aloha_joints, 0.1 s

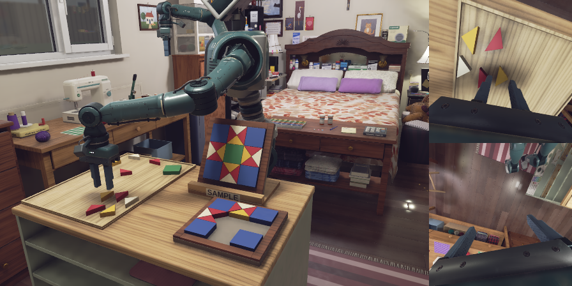R joints -8 122 32 111 -53 97 -145, 343 -330 380, 0 0 -100, 0 100 0, 110. L joints 56 64 -60 70 -103 85 66, 481 503 54, -1 0 -100, 89 -46 -1, 36. Torso joints 458. Base. Camera 181 1415 461, -3 -95 -31, -100 4 -3
[0.984, 1.110, -1.052, 1.215, -1.797, 1.476, 1.148, 0.33, -0.141, 2.125, 0.560, 1.945, -0.917, 1.686, -2.529, 1.00, 0.458, 0.000, 0.000, 0.000]

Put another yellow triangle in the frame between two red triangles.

[0.977, 1.088, -1.057, 1.195, -1.807, 1.457, 1.148, 0.33, -0.140, 2.124, 0.559, 1.945, -0.917, 1.686, -2.529, 1.00, 0.458, 0.000, 0.000, 0.000]
